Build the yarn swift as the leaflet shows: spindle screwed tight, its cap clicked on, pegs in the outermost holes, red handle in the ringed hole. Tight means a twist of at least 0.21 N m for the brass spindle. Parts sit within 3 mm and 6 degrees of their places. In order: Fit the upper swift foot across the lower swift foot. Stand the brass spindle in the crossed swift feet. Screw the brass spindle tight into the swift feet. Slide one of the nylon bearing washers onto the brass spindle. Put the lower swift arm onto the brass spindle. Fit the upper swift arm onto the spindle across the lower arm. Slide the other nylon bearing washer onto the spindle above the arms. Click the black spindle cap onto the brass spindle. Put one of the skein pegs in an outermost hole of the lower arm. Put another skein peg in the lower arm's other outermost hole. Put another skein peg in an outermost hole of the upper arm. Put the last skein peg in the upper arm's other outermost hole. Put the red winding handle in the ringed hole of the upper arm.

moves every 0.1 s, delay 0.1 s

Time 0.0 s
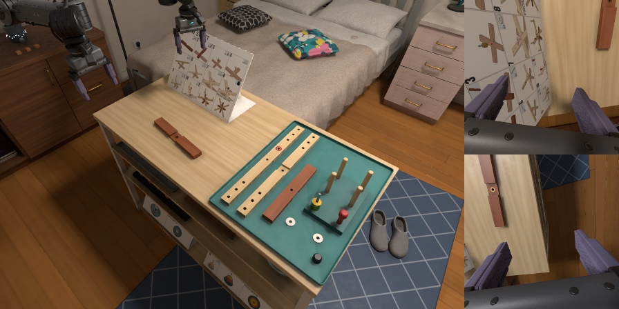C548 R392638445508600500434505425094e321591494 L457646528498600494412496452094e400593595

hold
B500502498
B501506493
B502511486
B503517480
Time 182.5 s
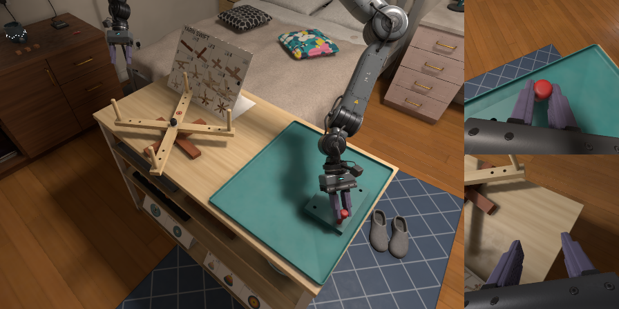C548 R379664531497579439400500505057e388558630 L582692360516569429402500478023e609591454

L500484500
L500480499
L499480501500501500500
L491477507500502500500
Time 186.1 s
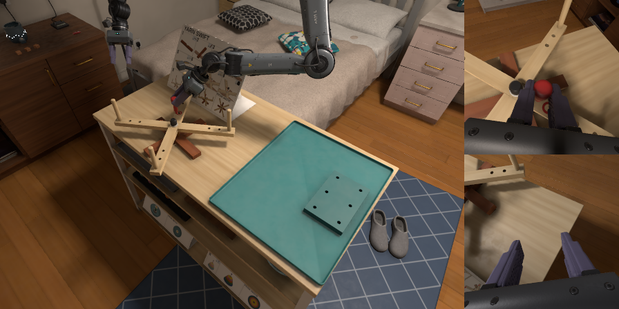C548 R379664531497579439400500505057e388558629 L442671473429568484478500598023e571625466

hold
hold
hold
hold
L504502504
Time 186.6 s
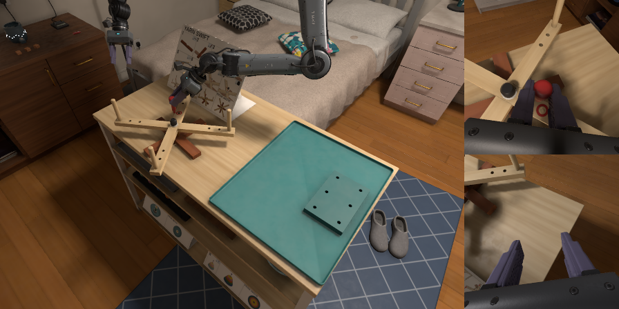C548 R379664531497579439400500505057e388558629 L441672475429568485479500598023e569626467

L508503509500500499500e506501506
L509505510
L506506508
L503505504
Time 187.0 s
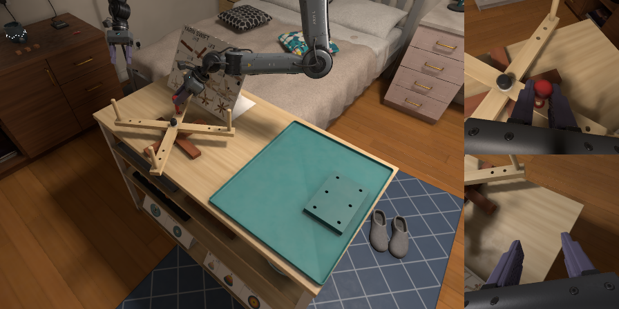C548 R379664531497579439400500505057e388558629 L444674478429569485480500598023e570626469

L501504501
L500504501
L500503501
L499502501
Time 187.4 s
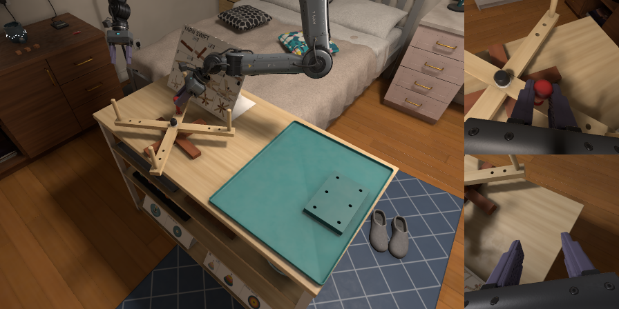C548 R379664531497579439400500505057e388558629 L444675479429569485479501598023e571626469

L499501500
L500500499
L501500498
L501501499
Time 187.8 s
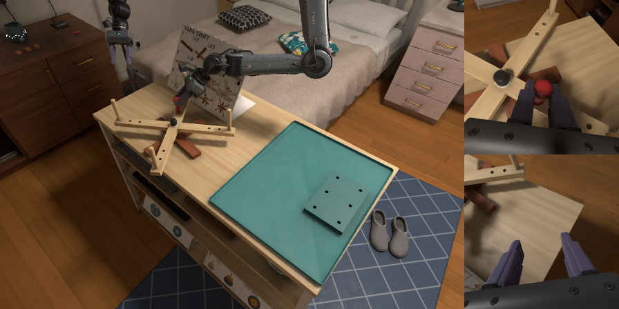C548 R379664531497579439400500505057e388558629 L444676479429569485479501598023e571626469

L501501501
L500502501
L499502500
L499501500
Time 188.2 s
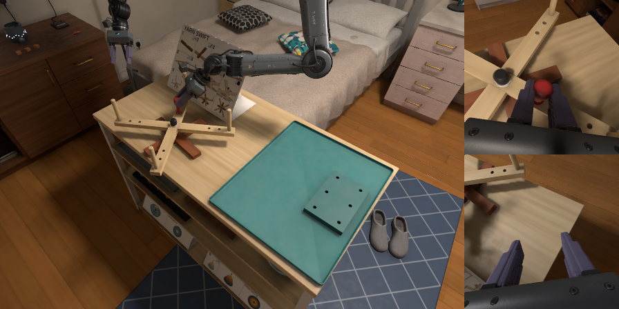C548 R379664531497579439400500505057e388558629 L444676479429569485479501598023e571626470

hold
hold
L500505500
L500509499
L500507500
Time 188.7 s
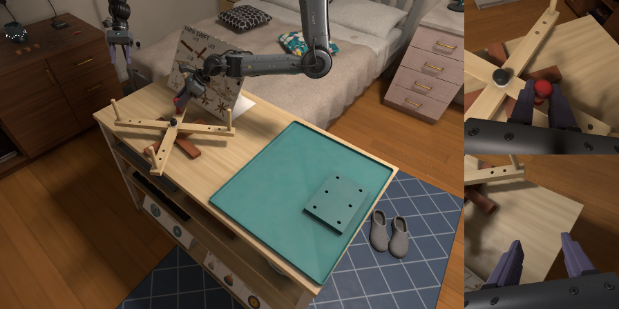C548 R379664531497579439400500505057e388558629 L444677479429569485479501598023e570626470

hold
hold
L501500500500500500516
hold
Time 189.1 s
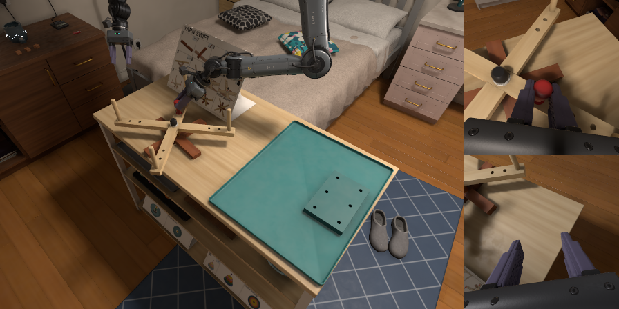C548 R379664531497579439400500505057e388558629 L444679479429569485479501598023e570627470

hold
hold
hold
hold
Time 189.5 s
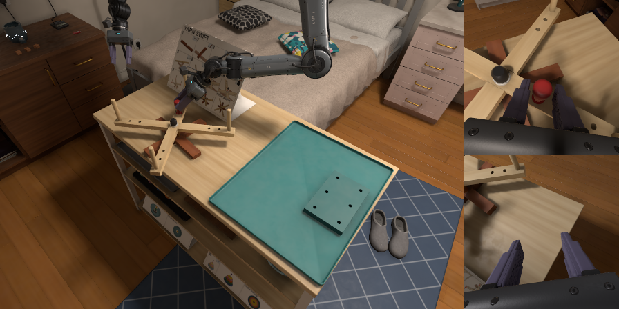C548 R379664531497579439400500505057e388558629 L444679479429569485479501598039e571626470

hold
hold
L502489500
L503476501
L503464500
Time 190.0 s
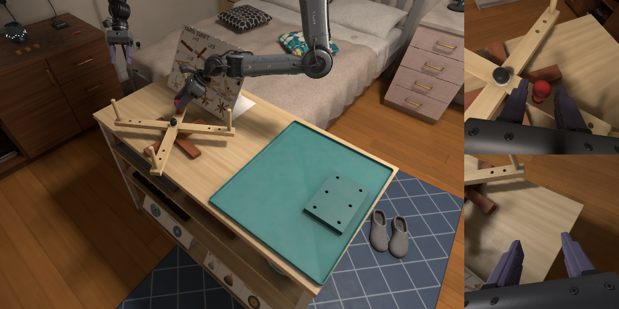C548 R379664531497579439400500505057e388558629 L445676479429569485479501598039e571626469

L502455499e503497495
L499450500e499499497
L496451500e493501499
L495460499
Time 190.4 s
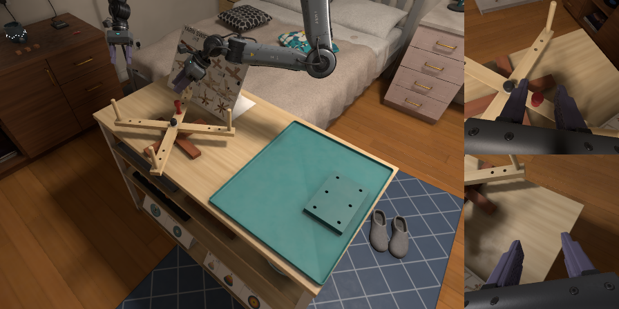C548 R379664531497579439400500505057e388558629 L445656479429569485479501598039e572625467

L497472499
L499485500
hold
L499499500
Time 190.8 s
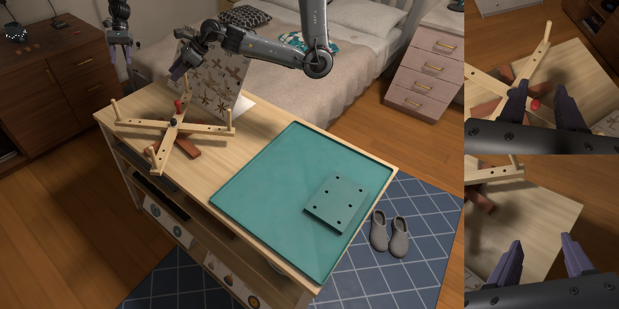C548 R379664531497579439400500505057e388558629 L444645479429569485479501598039e570626468

hold
hold
hold
hold
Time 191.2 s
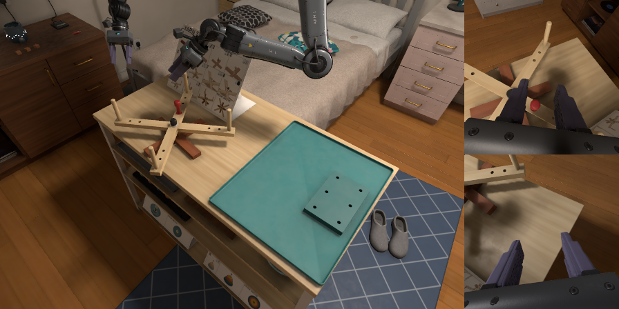C548 R379664531497579439400500505057e388558629 L444645479429569485479501598039e569626468

hold
hold
hold
hold
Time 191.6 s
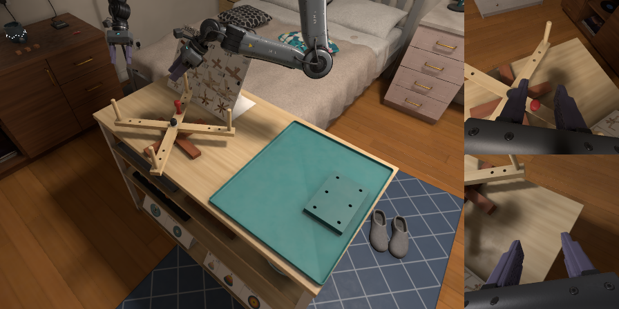C548 R379664531497579439400500505057e388558629 L444645479429569485479501598039e569626468

hold
hold
hold
hold
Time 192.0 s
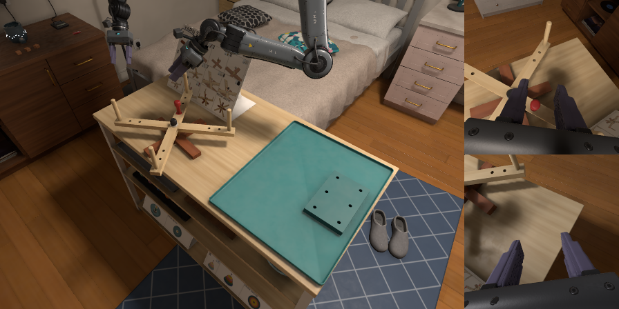C548 R379664531497579439400500505057e388558629 L444645479429569485479501598039e569626468

done
